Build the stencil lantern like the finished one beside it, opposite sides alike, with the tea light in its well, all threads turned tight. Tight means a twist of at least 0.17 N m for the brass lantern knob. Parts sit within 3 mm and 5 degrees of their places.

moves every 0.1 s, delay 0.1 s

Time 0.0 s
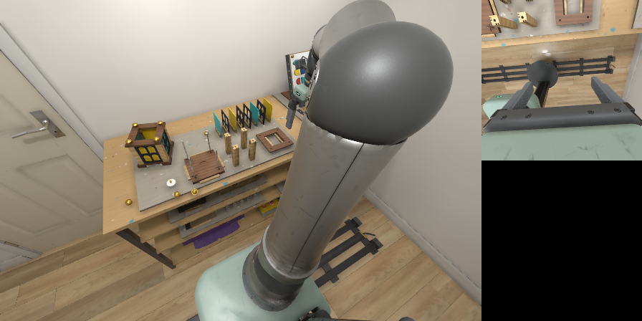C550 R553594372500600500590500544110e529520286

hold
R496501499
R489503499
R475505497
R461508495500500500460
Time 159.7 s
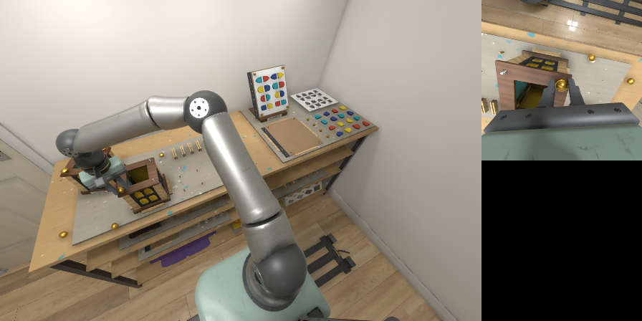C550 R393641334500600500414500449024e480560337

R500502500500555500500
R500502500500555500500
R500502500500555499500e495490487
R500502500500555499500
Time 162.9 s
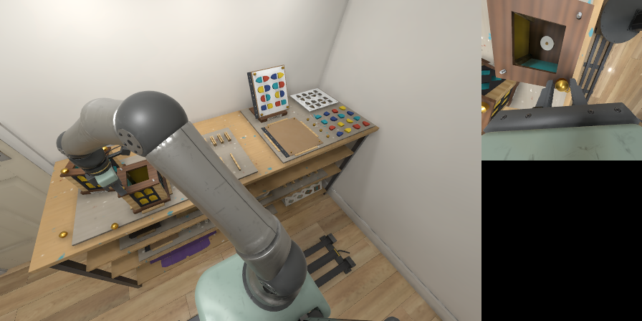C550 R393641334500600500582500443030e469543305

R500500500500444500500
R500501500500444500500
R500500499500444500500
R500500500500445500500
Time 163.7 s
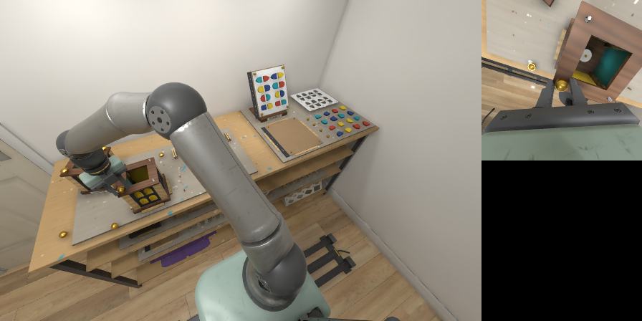C550 R392641334500600500545500589030e474547317

R500500500500445499500
R500500500500445500500
R500500500500444500500e506509518
R501501500500444500500
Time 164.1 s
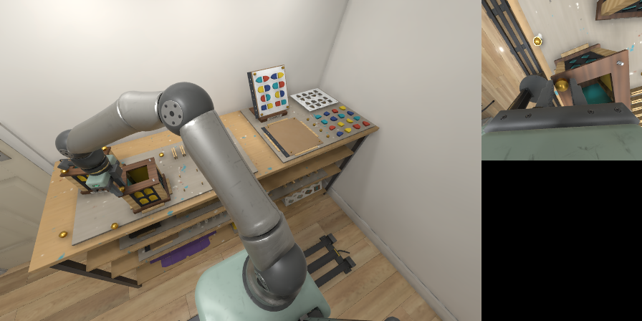C550 R393641334500600500473500596030e476549322

R500500501500444500500
R500500500500444500500
R499500500500445500500
R500500500500445500500
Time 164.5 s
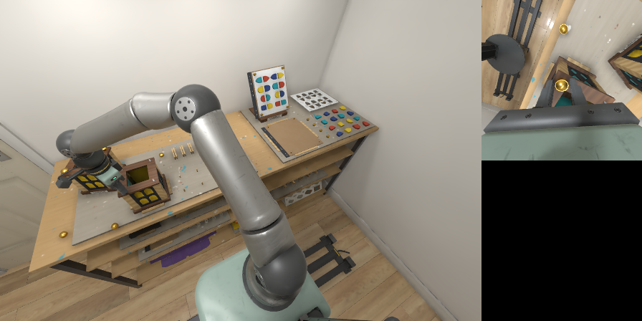C550 R393641334500600500406500533030e478555331

R500500500500444500500e505514516
R500500500500444500500
R500501500500445500500
R500500499500448500500
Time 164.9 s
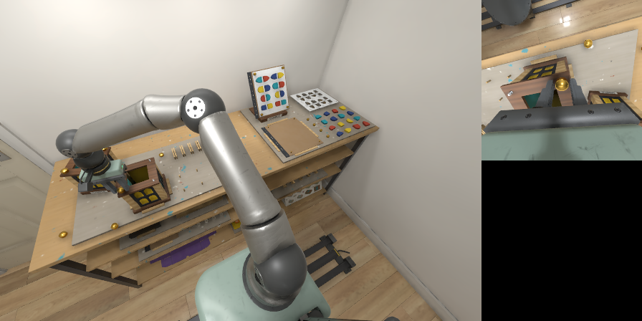C550 R392641334500600500413500451030e480560337

R500500500500468500500
R500500501500489500487
R500500500
hold
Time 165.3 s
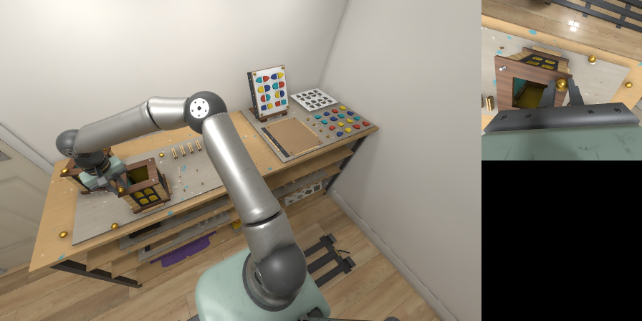C550 R392641334500600500431500428023e481562339

hold
R500500500500500500493
R500500500500500500504
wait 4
R500500500500524500500e499497497
R500500500500548500500
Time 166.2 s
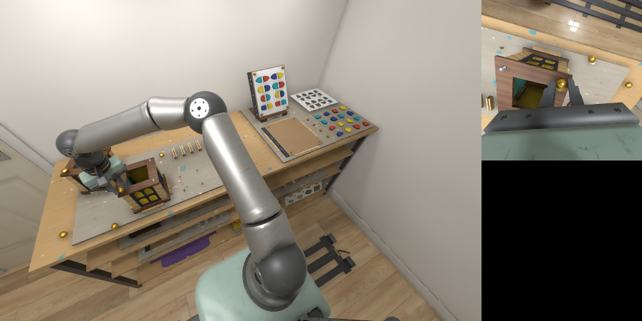C550 R392641334500600500427500432023e481562339

R500500500500556500500
R500500500500556500500
R500500500500556500500
R500500500500556500500e496489487
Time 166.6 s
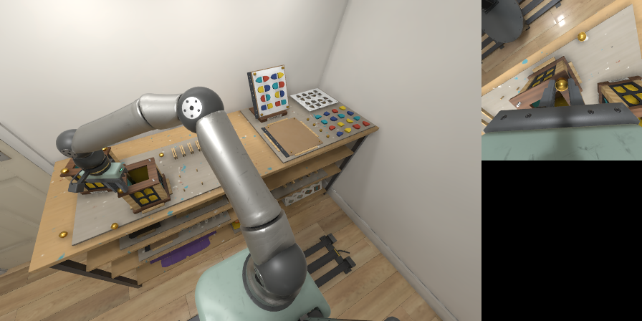C550 R393641334500600500400500509023e479557333

R500500500500556500500
R500500500500556500500
R500500500500556499500
R500500500500556499500
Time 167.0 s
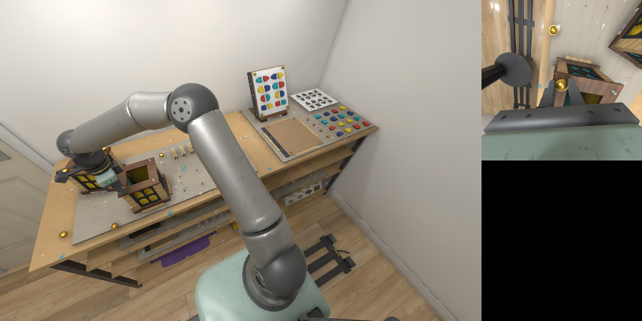C550 R393641334500600500450500587023e477551325

R500500500500556500500e495493487
R500500500500556500500
R500500500500556500500
R500500500500556500500
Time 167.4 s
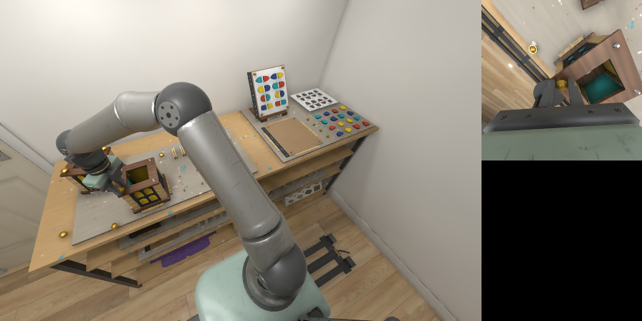C550 R393641334500600500523500597023e475548320

R500500500500556500500
R500500500500556500500
R500500500500556500500
R500500500500556500500e494497489
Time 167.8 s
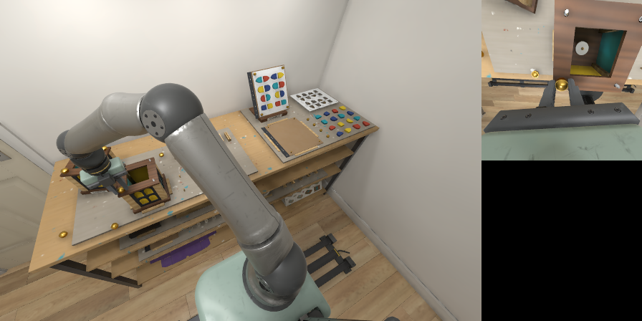C550 R393641334500600500593500537023e472545312

R500500500500556500500
R500500501500556500500
R500500500500556499500
R500500500500556500500
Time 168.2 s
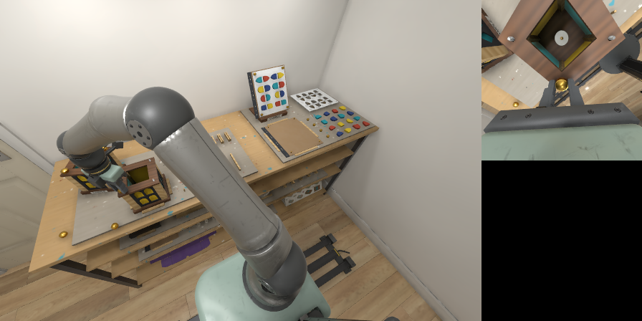C550 R393641334500600500593500464023e470544308

R500500500500556500500
R500500500500552500500
R500500500500532500500
R500500500500511500510
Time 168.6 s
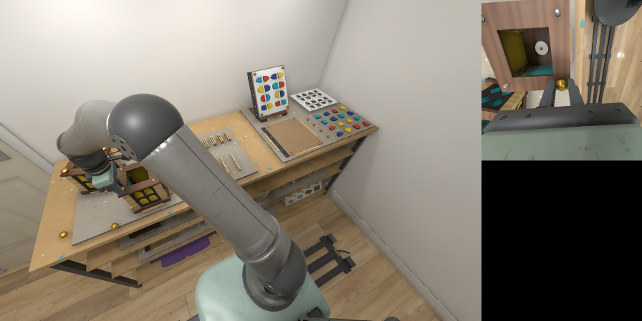C550 R392641334499600500539500408023e467543300

R500500500500502500507
hold
hold
R500500500500496500500
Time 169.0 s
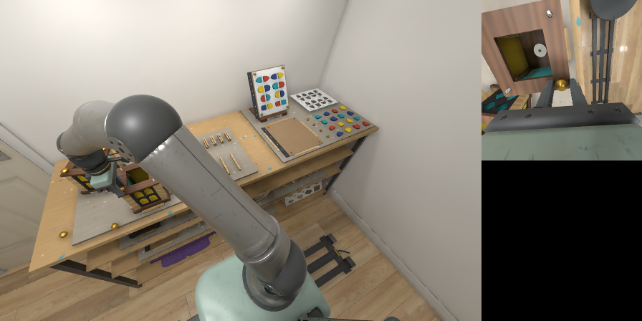C550 R392641334499600500537500407030e467543300

R500500500500477500500
R500500500500456500500e506502514
R500500501500447500500
R500500501500445500500
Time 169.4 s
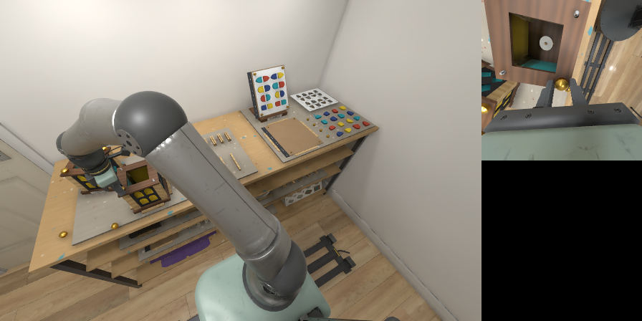C550 R392641334500600500580500440030e469543305

R500500499500445500500
R500501500500445500500
R500501500500445500500
R500500500500446500500
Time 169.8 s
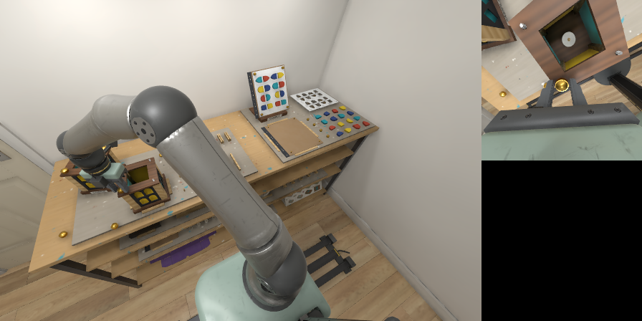C550 R392641334500600500600500510030e471544309

R501500500500446500500e506505516
R500500500500445500500
R500500500500445500500
R500500500500446500500
